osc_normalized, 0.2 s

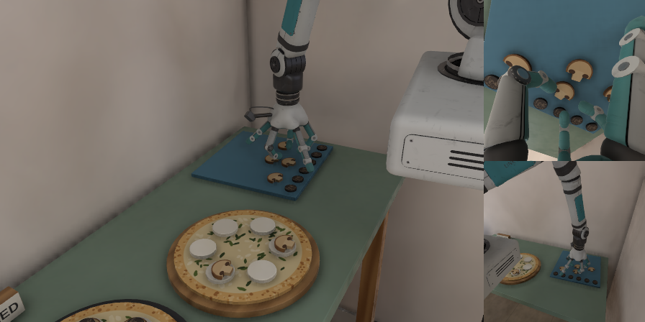R 477 -268 41, 0 0 -100, -38 -92 0, 48, tips 0 -32 133, 113 -37 129, 19 26 133, -19 26 133, -112 -36 130. Base. Camera 107 694 574, 41 -78 -47, -89 -44 -5

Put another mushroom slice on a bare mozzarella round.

[0.002, -0.006, -0.095, 0.000, 0.000, 0.000, 0.39, 0.000, 0.000, 0.000, 0.000, 0.000, 0.000, 0.000, 0.000, 0.000, 0.000, 0.000, 0.000, 0.000, 0.000, 0.000, 0.000, 0.000, 0.000]
